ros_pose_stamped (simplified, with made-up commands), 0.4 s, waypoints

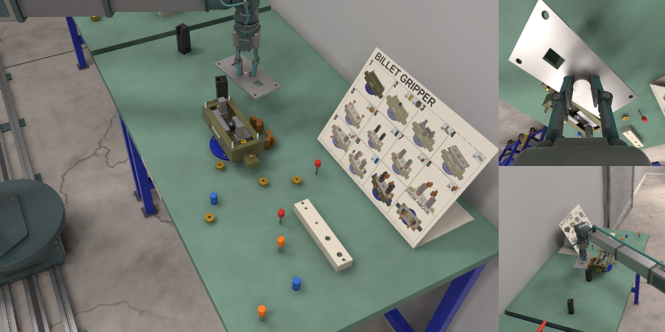R 817 -467 147, 0 0 -100, 81 -59 0, 27. Base. Camera 264 -1537 1027, 32 61 -73, 89 -46 0
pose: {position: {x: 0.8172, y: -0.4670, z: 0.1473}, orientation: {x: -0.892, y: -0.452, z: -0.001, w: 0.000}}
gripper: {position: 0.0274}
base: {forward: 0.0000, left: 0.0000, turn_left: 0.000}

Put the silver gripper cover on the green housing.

pose: {position: {x: 0.7135, y: -0.5789, z: 0.1900}, orientation: {x: -0.926, y: -0.379, z: 0.000, w: 0.004}}
gripper: {position: 0.0178}
